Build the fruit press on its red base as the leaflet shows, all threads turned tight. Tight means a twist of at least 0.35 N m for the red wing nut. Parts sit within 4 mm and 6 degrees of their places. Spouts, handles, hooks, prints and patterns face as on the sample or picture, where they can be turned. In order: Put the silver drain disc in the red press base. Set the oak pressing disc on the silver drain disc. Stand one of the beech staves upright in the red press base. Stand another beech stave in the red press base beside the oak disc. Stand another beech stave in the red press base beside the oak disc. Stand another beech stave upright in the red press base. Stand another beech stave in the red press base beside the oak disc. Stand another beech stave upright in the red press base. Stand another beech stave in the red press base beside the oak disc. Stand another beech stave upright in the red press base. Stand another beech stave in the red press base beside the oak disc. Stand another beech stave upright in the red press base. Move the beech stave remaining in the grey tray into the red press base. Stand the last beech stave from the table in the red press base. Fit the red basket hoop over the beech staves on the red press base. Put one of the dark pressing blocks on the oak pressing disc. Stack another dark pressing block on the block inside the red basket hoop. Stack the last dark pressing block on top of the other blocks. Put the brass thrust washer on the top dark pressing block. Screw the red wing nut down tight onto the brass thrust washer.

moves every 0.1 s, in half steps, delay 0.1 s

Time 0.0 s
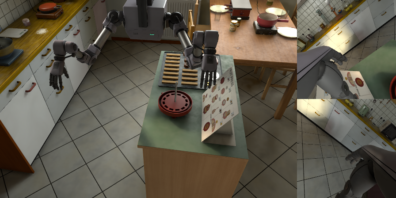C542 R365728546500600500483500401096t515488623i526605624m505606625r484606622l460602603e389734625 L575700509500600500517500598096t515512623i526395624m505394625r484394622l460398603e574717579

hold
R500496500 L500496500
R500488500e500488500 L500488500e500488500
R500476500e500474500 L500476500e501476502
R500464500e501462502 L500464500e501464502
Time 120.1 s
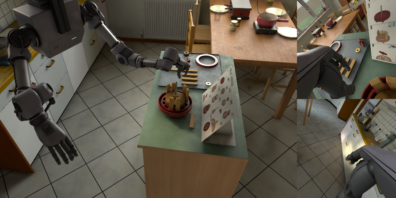C542 R419685389500600500578500438096t515488623i526605624m505606625r484606622l460602603e360691447 L553733565501600500431501427020t515478624i523429626m505456574r489460566l473462559e463704578

L472552610494468494500
L468552608492468493500
L466552607492468493500
L466554607494470494500
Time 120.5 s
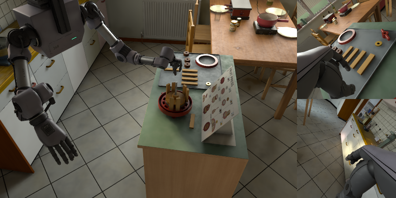C542 R419685389500600500578500438096t515488623i526605624m505606625r484606622l460602603e360691447 L547744589507600496450500413020t515478624i523429626m505456574r489460566l473462559e458712598

L465554609495468493500
L464554608495468493500
L466552604495470493500
L465552606498468492500
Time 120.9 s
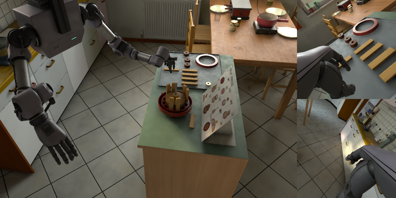C542 R419685389500600500578500438096t515488623i526605624m505606625r484606622l460602603e360691447 L539755611513599494471498404020t515478624i523429626m505456574r489460566l473462559e451714620

L465552606498468492500
L467550603496470491500
L469548602498470492500
L475540582498476495500
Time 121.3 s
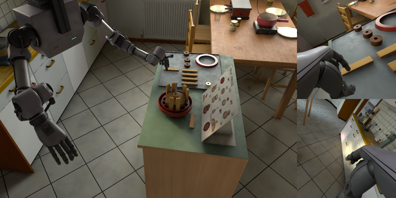C542 R419685389500600500578500438096t515488623i526605624m505606625r484606622l460602603e360691447 L532766634521598495494497400020t515478624i523429626m505456574r489460566l473462559e445710638

L483530557498482495500
L492514527
L497506510
hold
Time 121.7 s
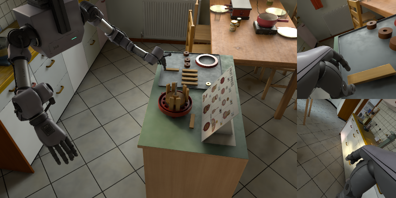C542 R419685389500600500578500438096t515488623i526605624m505606625r484606622l460602603e360691447 L530771644524597497504496400020t515478624i523429626m505456574r489460566l473462559e442706646

hold
hold
hold
hold
L498516499t500498500i500504500
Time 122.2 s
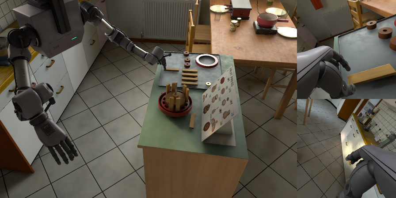C542 R419685389500600500578500438096t515488623i526605624m505606625r484606622l460602603e360691447 L530771644524597497504496400020t515478624i523429626m505456574r489460566l473462559e442707646

L498532499502504501500t500496500i499506500
L498528499
L500512500t500496501i499506500
L502504501t500497501i499506500
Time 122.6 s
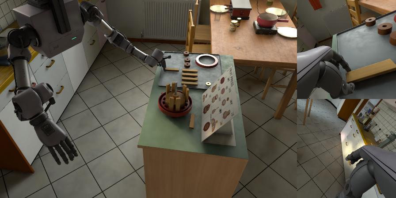C542 R419685389500600500578500438096t515488623i526605624m505606625r484606622l460602603e360691447 L529776644524597497502497400014t515475624i522434626m505456574r489460566l473462559e442709643

L498506499t500501500i499506500
L498508499t501497499i500504499m500500499r500500499
L499506497m500500498r500500498l500500499
L503482495t501496499m500500497l500500498
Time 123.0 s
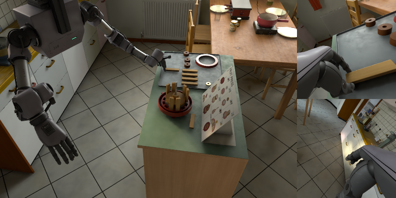C542 R419685389500600500578500438096t515488623i526605624m505606625r484606622l460602603e360691447 L529776645524597498502497400013t514475625i522438626m505456574r489460566l473462559e442709643

L512452495t501494499i500505498r500500498
L529424498
L544416495
L562422491
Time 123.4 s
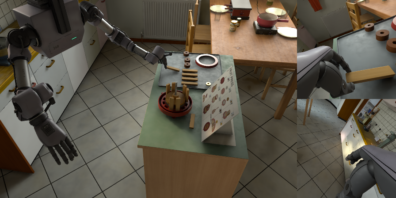C542 R419685389500600500578500438096t515488623i526605624m505606625r484606622l460602603e360691447 L532767644524597497502497400012t515474624i522437626m505456571r489459563l473462557e444705646

L575432489
L586450488
L589464487
L570470488
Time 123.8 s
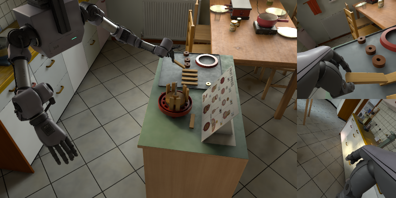C542 R419685389500600500578500438096t515488623i526605624m505606625r484606622l460602603e360691447 L547753642524597497502496400012t515474624i522437626m505456571r489459563l473462557e457702640

L548468492
L523480496
L507494499
hold
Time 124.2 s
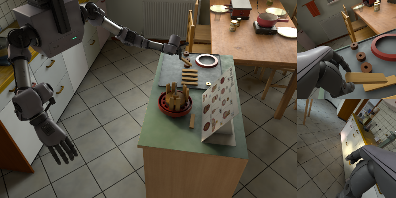C542 R419685389500600500578500438096t515488623i526605624m505606625r484606622l460602603e360691447 L558747640523597497502496400012t515474624i522437626m505456571r489460563l473462557e466700630

hold
L493498487500512500500
L484494471500526500500t501496500i500504500m500500499l500500499
L472492455501540498500
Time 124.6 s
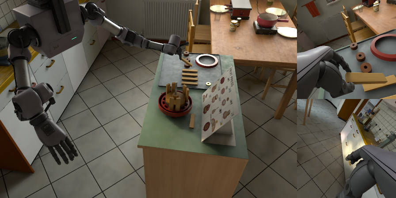C542 R419685389500600500578500438096t515488623i526605624m505606625r484606622l460602603e360691447 L558747639524597496499497400012t515474624i522437626m505456571r489460563l473462557e465700630

L466492445501550498500
L461494438500554500500m500500501
L460492432500556500500l500500501
L457492433500556500500
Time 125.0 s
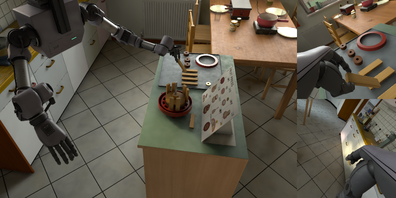C542 R419685389500600500578500438096t515488623i526605624m505606625r484606622l460602603e360691447 L551745628522597490466498406012t515474625i522437627m505456570r489460563l473462556e455702641

L457494437501552498500r500500501
L463494448500544500500
L473494462500532500500
L488494480
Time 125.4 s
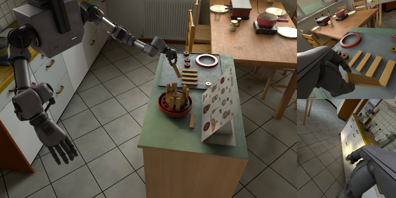C542 R419685389500600500578500438096t515488623i526605624m505606625r484606622l460602603e360691447 L542744615517597484435499424012t515474625i522437627m505456571r489460564l473462557e448702648

L497498494498506499500
L501498498497502501500
hold
hold
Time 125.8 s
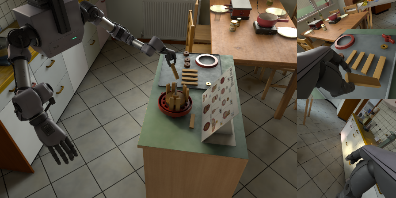C542 R419685389500600500578500438096t515488623i526605624m505606625r484606622l460602603e360691447 L540743612516597482429499430012t515474625i522437627m505456571r489459564l473462557e447701651

L497492480504510502500t501494498i500505498
L494482458509524505500t501492498i500507497m500500499r500500498l500500499
L486478431512538507500i499508497m500500497r500500497l500500498
L476480414517546507500
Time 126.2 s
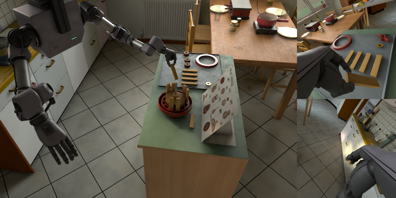C542 R419685389500600500578500438096t515488623i526605624m505606625r484606622l460602603e360691447 L540741608513598483423499436012t515473624i522437626m505456571r489459564l473462557e447703648

L465482401519552506500m500500497r500499497l500500498
L459484400520552504500m500500498l500499498
L455484403521552503500m500500498r500499498
L454484404521552503500
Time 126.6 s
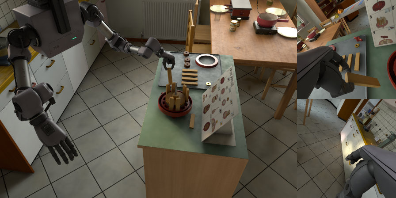C542 R419685389500600500578500438096t515488623i526605624m505606625r484606622l460602603e360691447 L533737589505600494406502467011t514473624i522437626m505456568r488459560l473462555e443714630

L457482399522554501500
L461484396522554498500
L467488393522554494500
L476494393521552491500
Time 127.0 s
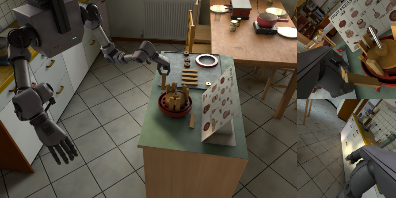C542 R419685389500600500578500438096t515488623i526605624m505606625r484606622l460602603e360691447 L524734568505600508400504505011t514473624i522437626m505456567r488458559l473461554e435722605

L490500390519552490500
L501506391519552490500t501492498l500500499
L513514393518552487500t502490498i499509498m500499499r500500499
L522520402515548485500t502489498i499511497m500499498r500499498l500499498
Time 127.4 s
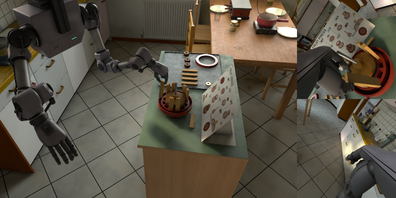C542 R419685389500600500578500438096t515488623i526605624m505606625r484606622l460602603e360691447 L522733545517597519410507543011t514473624i522437626m505456567r488458559l473461554e428722581

L525520425511540488500t502488497i499512496m500499497
L522518451508528490500t502487497i499514496r500499498
L514512478503514495500t503486496i499515495
L504506493t503488497i499512496m500500499l500500499
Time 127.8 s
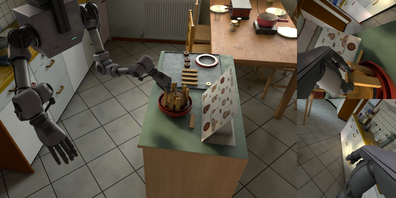C542 R419685389500600500578500438096t515488623i526605624m505606625r484606622l460602603e360691447 L527737529531593521427509568011t514473624i522438626m505455564r488457557l472460552e429719572

Lt503489497i499511496
Lt502493499i499507498
L501500503498500499500m500500501r500501501l500500501
L504502505496502498500m500500502r500501502
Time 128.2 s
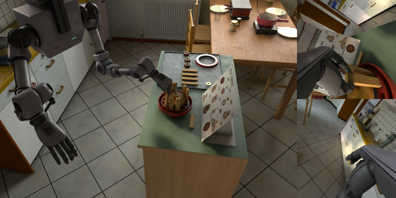C542 R419685389500600500578500438096t515488623i526605624m505606625r484606622l460602603e360691447 L527737528532592520429509569012t515473624i522438626m505455563r488457556l472460551e429718572

L508504507496502498500l500501502
L506504506496502498500
L502502501498500499500
hold
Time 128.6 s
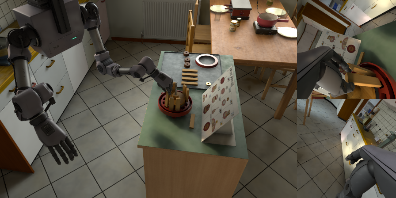C542 R419685389500600500578500438096t515488623i526605624m505606625r484606622l460602603e360691447 L528738528534592518430512570012t515473625i522437626m505455565r488458558l473461553e429719574

hold
hold
L500500500502502501500m500501501r500500501
L500502500504504502500
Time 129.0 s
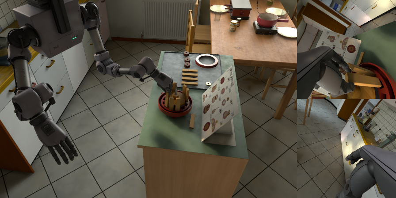C542 R419685389500600500578500438096t515488623i526605624m505606625r484606622l460602603e360691447 L528738528534592518429512570012t515473625i522437626m505455565r488458558l473461553e429719574

L500508500
L500512500
L498512499
L496508498
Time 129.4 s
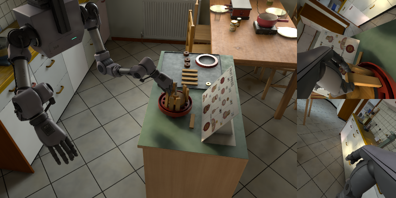C542 R419685389500600500578500438096t515488623i526605624m505606625r484606622l460602603e360691447 L528739528533592519431510571012t515473625i522437626m505456566r488458559l473461553e429719574

L496508495
L494508494
L493508496
L493508496
